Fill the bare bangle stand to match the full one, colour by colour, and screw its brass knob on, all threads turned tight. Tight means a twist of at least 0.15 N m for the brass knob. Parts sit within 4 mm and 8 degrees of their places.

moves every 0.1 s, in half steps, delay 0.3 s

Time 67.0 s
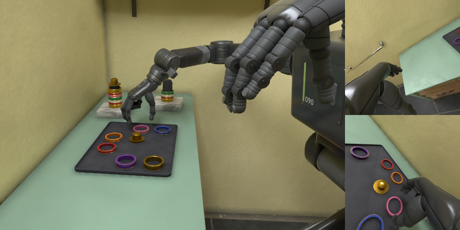C521 R474588468500600496407499464065t515507624i524586625m507587625r490540566l479539560e553537534 L533523325500600500599500514096t515512623i521394624m504394625r487393622l472396602e621492284

R502506500
R502516500502500500500
R502526502
R502530500
R502528500
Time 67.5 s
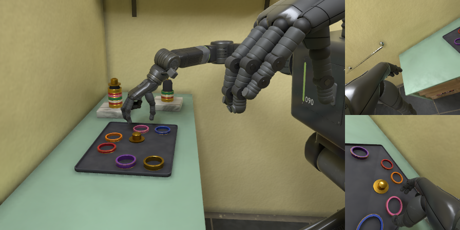C521 R474588469500600496407499464065t515507624i524586625m507587625r490540566l479539560e553537534 L533523325500600500599500514096t515512623i521394624m504394625r487393622l472396602e621492284

R502522500
R502514500
R502510500
hold
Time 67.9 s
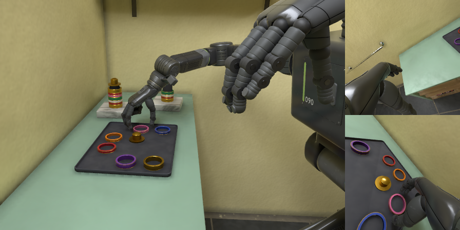C521 R474594469500600497407499464065t515507624i524586625m507587625r490540566l479539560e553539534 L533523325500600500599500514096t515512623i521394624m504394625r487393622l472396602e621492284

hold
Rt500503500i500497500m500497500
Rt500508500i500495500m500491500
Rt500510500i500495500m500490500
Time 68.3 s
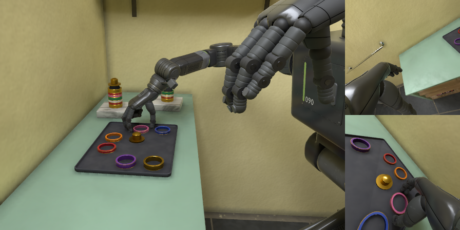C521 R474596469500600497407499464065t515507624i524586625m507587625r490540566l479539560e553540534 L533523325500600500599500514096t515512623i521394624m504394625r487393622l472396602e621492284

Rt500505500i500495500m500495500
Rt500499500i500495500
Rt500501500i500499500
Rt500506500i499499500m500497500r500500498l500500498
Rr500500497l501500497
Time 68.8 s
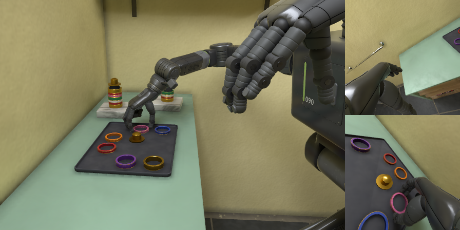C521 R474596469500600497407499464053t515512624i524581625m507580625r490540566l479539560e553540534 L533523325500600500599500514096t515512623i521394624m504394625r487393622l472396602e621492284

Rt500507500i500498500m500496500r500500497
Rr500500497l501501497
R500500500
R502490500i500497500r500501497l500501498
R502478502
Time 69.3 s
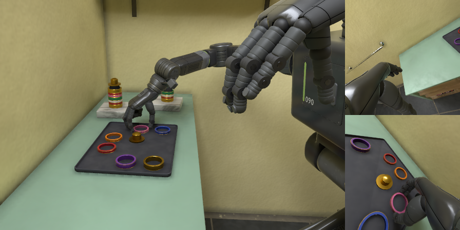C521 R474596469500600497407499464052t515513625i524580625m507579625r490540563l479539557e553540534 L533523325500600500599500514096t515512623i521394624m504394625r487393622l472396602e621492284

R502456504
R503440508
R508422525
R517418547500502500500
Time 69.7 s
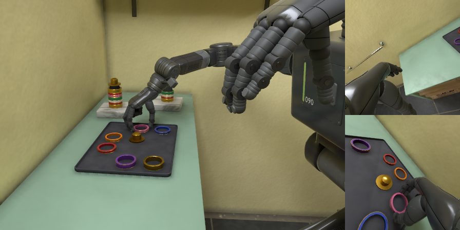C521 R474594469500600497407499464051t515513625i524579626m507579626r490541560l479540555e553540534 L533523325500600500599500514096t515512623i521394624m504394625r487393622l472396602e621492284

R525426574
R533440595
R535450603
R534450605500502500500
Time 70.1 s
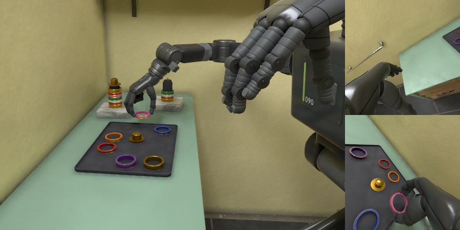C521 R476581473500600497407499464051t515513625i524579626m507579626r490541560l479540554e557536537 L533523325500600500599500514096t515512623i521394624m504394625r487393622l472396602e621492284

R534452605
R534452607500502498500
R534456607500502498500
R534462607
